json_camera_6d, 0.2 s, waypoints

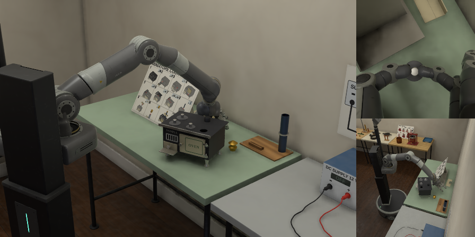R 139 24 2379, -2 58 81, 99 -9 8, 10, tips 0 -20 157, 30 102 174, 0 14 160, -30 95 176. Base. Camera 1057, 0 -91 -41
{"arm": {"position": [0.139, 0.024, 2.379], "rotation": [-0.118, -0.809, 0.576, 0.993, -0.086, 0.083], "gripper": 0.010, "thumb": [0.000, -0.020, 0.157], "index": [0.030, 0.102, 0.174], "middle": [0.000, 0.014, 0.160], "ring": [-0.030, 0.095, 0.176]}, "base": [0.000, 0.000, 0.000]}

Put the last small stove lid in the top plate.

{"arm": {"position": [0.155, -0.005, 2.346], "rotation": [-0.013, -0.812, 0.583, 0.999, -0.036, -0.028], "gripper": 0.000, "thumb": [0.000, -0.014, 0.155], "index": [0.030, 0.108, 0.170], "middle": [0.000, 0.004, 0.155], "ring": [-0.030, 0.095, 0.176]}, "base": [0.000, 0.000, 0.000]}
